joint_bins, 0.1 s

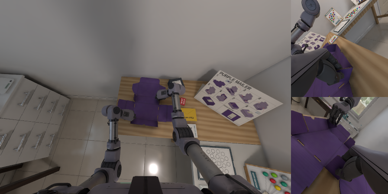R joints 24 -3 67 37 -88 -91, 511 -124 35, 5 6 -100, -2 100 6, 0, tips 15 42 123, 21 53 126, 5 53 125, -11 51 122, -29 50 110. L joints -5 -7 108 36 -104 -95, 340 115 61, 9 -10 -99, 20 98 -8, 0, tips 15 -39 124, 21 -51 125, 5 -51 124, -11 -51 122, -29 -49 109. Torso joints 569. Base. Head 0 69. Camera 216 0 856, 36 0 -93, 0 -100 0

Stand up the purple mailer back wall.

128 128 128 128 128 128 0 128 128 128 128 128 128 128 128 128 128 128 128 128 128 128 136 127 118 127 121 133 0 128 128 128 128 128 128 128 128 128 128 128 128 128 128 128 128 128 128 128 128 128
